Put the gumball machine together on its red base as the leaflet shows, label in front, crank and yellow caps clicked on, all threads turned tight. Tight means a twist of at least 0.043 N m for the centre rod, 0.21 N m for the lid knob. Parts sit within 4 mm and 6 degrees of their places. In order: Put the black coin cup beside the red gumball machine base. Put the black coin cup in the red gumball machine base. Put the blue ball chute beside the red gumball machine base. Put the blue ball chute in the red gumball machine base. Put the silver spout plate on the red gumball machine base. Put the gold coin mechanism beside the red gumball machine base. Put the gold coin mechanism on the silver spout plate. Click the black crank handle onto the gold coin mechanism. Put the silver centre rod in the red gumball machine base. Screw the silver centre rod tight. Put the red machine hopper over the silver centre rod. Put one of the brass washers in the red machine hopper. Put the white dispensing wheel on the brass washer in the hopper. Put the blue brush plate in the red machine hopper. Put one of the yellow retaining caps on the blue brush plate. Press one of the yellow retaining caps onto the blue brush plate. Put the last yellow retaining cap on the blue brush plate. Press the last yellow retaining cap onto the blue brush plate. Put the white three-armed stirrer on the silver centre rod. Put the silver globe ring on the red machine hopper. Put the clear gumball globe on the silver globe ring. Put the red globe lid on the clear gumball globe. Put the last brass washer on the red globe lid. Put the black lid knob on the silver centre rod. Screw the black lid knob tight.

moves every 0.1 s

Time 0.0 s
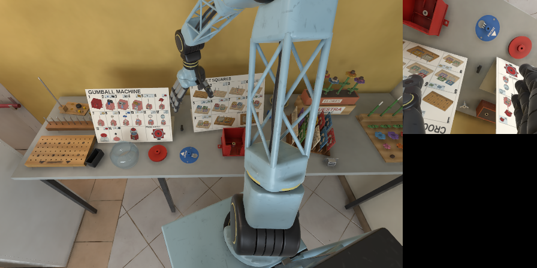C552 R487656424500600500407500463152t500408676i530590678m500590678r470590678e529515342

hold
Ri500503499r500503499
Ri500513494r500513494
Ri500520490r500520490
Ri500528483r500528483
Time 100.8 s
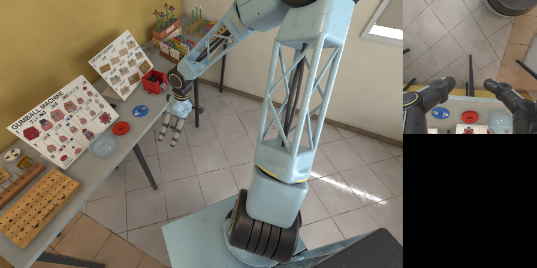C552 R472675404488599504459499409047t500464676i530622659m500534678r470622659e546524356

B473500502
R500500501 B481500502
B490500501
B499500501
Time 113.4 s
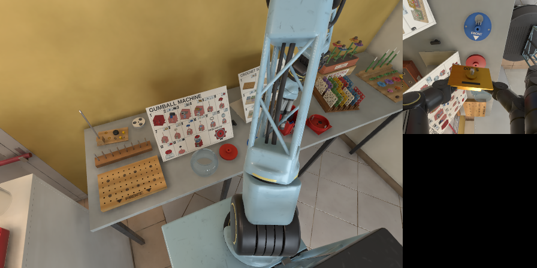C552 R576664412462592494523503403035t500469675i530603674m500527677r470595676e539522353

R545550488496516503500
R540554491498510502500
R536556493
R530559496
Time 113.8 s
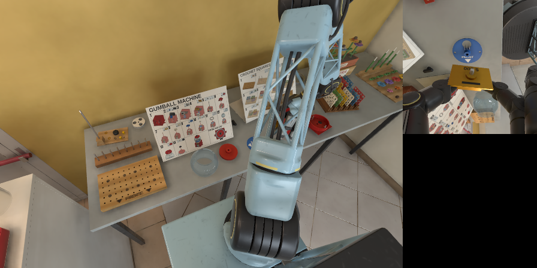C552 R592687408459591496511500401035t500469675i530603674m500527677r470595676e553536368

R525560500
R520556503
R516549504
R511540504
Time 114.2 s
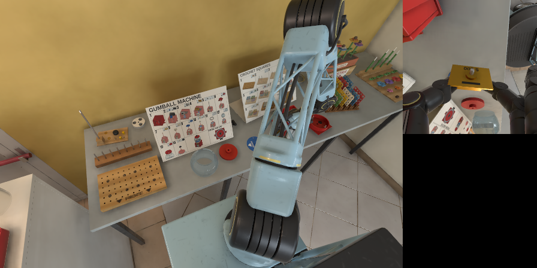C552 R600710409459591495511500401035t500469675i530603674m500527677r470595676e564553379

R508531504
R503517502
hold
hold
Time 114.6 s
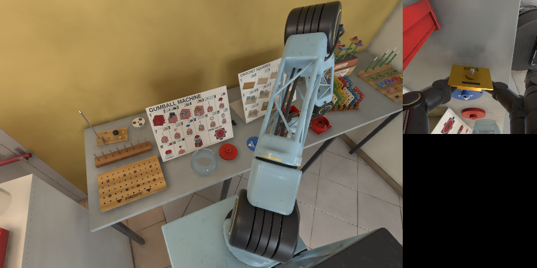C552 R601716410459591496511500401035t500469675i530603674m500527677r470595676e568560382

hold
R500501501500497500500
R501504501500494500500
R500505500499494500500
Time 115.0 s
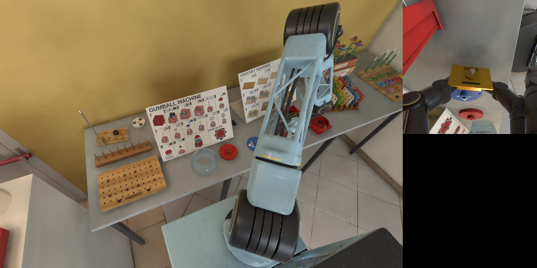C552 R602717410460591494516500401035t500469675i530603674m500527677r470595676e568561383

R500506499499495500500
R500506500500496500500
R500507500
R500504500
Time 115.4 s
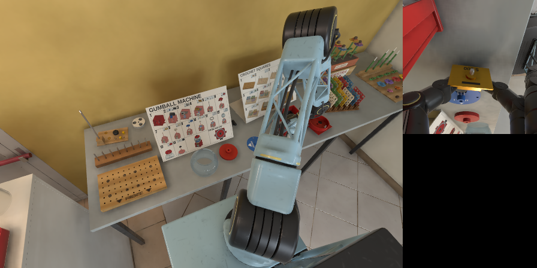C552 R601720410460591491521500402035t500469675i530603674m500527677r470595676e568563384

hold
hold
R500500500t500510497i500504497m500486496
R500500500t500503499i500502499m500495499
Rt500499500i500501500m500501500
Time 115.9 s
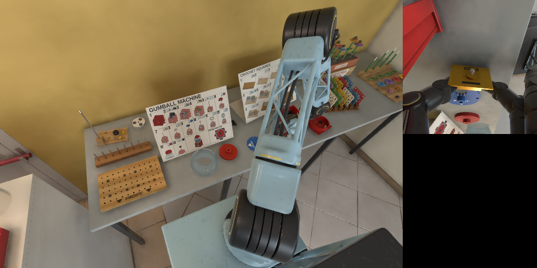C552 R602720410460591491520500402035t500469675i530602674m500528678r470595676e568564385

hold
Rt500499500
Rt500499500i500499500m500500499
Rt500497500i500504498m500504500r500506497
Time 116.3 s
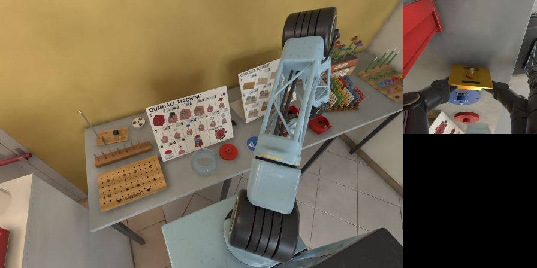C552 R602720410460591491520500402039t500467675i530602674m500529678r470595676e568564385

Rt500493500i500510493m500508500r500513493
Ri500515490m500509500r500520489
Ri500512491m500506500r500520488
R500499500t500499500i500512491m500501500r500516489
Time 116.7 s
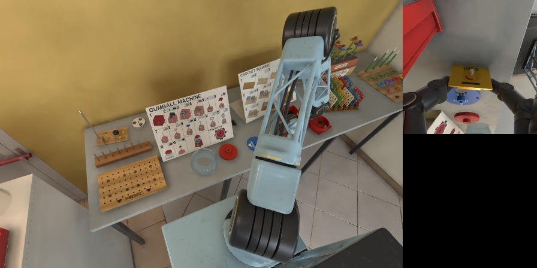C552 R602720410460591491520500402053t500461675i530616664m500538678r470614666e568564385

R500494500i500506495r500509492
R500487500i500509492r500505495
R500481500i500505496r500504496
R500479500i500504496r500505496
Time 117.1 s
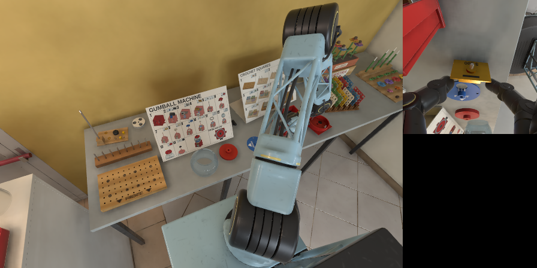C552 R602715410460591492520500402053t500461675i530622660m500537678r470619662e567560383

R500479500
R499479500i500502498r500505496
R499487499r500502498
hold
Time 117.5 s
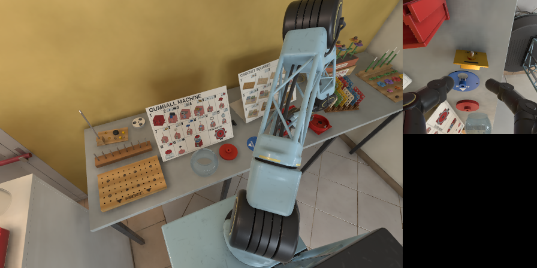C552 R602708410460591492520500402052t500461675i530625657m500537678r470624658e565555380

R500500500r500501499
hold
R500499500500499500500r500502498
R499500499503493498500t500504501m500496501
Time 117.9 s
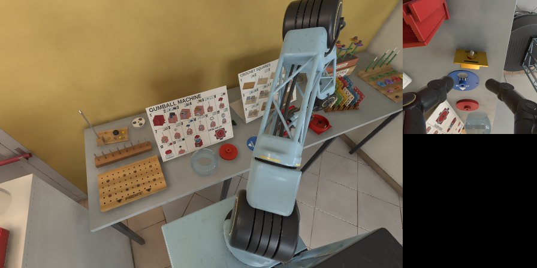C552 R602708410460591491521500402052t500461675i530625657m500537678r470623659e565555380

R499499498507485496500m500492501
R498498497510478493500t500504500m500496500
R499498497511473491500t500505500m500495500
R499498497511470490500t500505500m500496500
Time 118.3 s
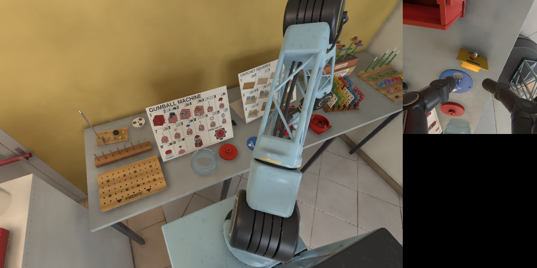C552 R601707409470595493548508413043t500466676i530625657m500531678r470622660e562550377

R498498497510469490500t500502499m500496499
R498498497509469489500t500511497i500495504m500482495r500500499
R498498497508469489500t500501500i500499500m500499500r500503497
R498499497506468489500t500507499i500497503m500490498r500501499
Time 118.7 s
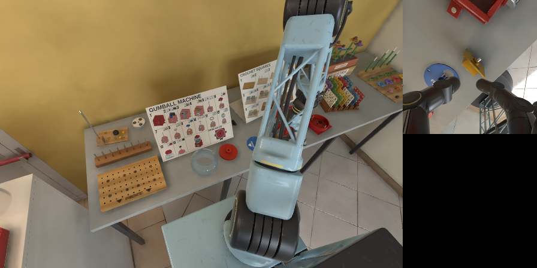C552 R601707408487599496582509444024t500473674i530622659m500520676r470619662e558542372

R499499496505468489500t500498501i500503498m500508502r500505496
R498499497503470489500t500498501
R499499497502473490500
R498499498501476491500r500504496
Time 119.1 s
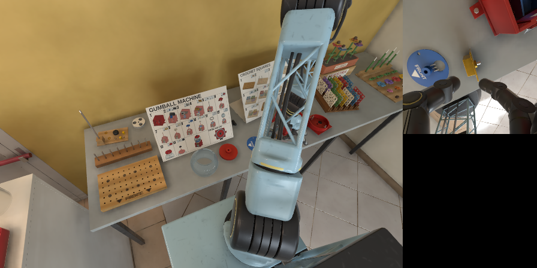C552 R601707407503600499599497485032t500471675i530625657m500526678r470622659e554538369

R499499498500481492500r500503497
R499499498500489495500
Rr500504497
hold
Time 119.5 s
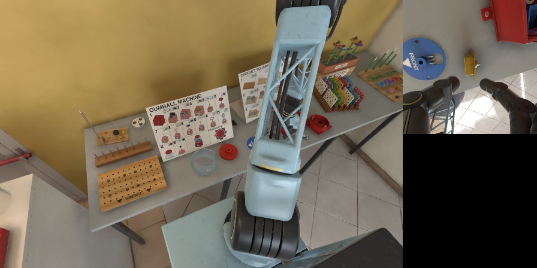C552 R601706406511599501599489503033t500471676i530625657m500527678r470623659e551537368

Rr500502498
R500502500
R502511500500499500500
R504521500500498500500
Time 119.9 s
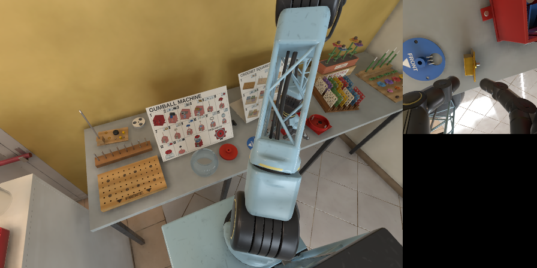C552 R601708407511599501599489503033t500471676i530625657m500527678r470625657e552538369

R503525500
R502523500
R501518499
R501513500500500500500
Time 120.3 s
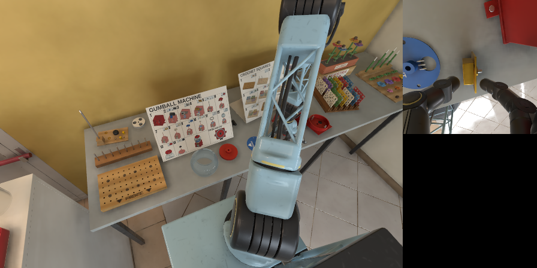C552 R602717406510599500599489505033t500471676i530625657m500527678r470625657e556544374

R501507500
hold
hold
hold
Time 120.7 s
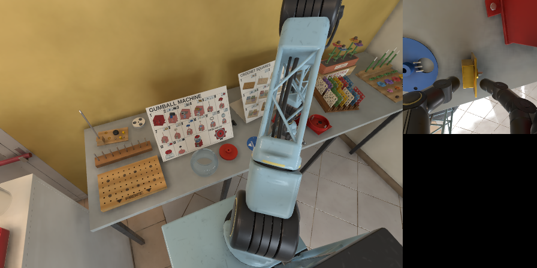C552 R603719406510599500599490505033t500471676i530625657m500527678r470625657e557545375

R499500500t500501500m500499500
Rt500505500m500496500
R499500499
Rm500496500
Rt500505500m500496500
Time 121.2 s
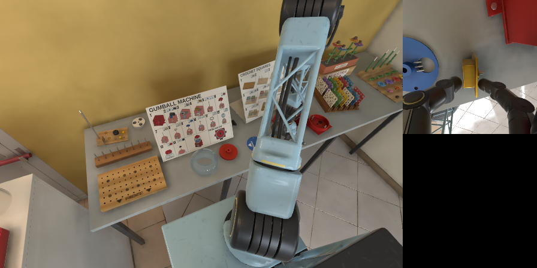C552 R602719406510599500599490505026t500475676i530625657m500524678r470625657e557545375

Rm500496500
Rt500504500m500496500
Rt500499500m500496500
Rt500504499m500495499r500499501
Rt500513495i500497503m500481492r500494505
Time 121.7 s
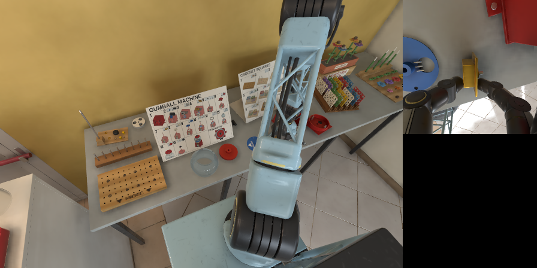C552 R602719406510599500599490505018t500478676i530625657m500519678r470624657e557545375

Rt500522491i500493506m500470485r500493506
Rt500524489i500491508m500466482r500493506
Ri500492506r500492506
Ri500492506m500466483r500492506
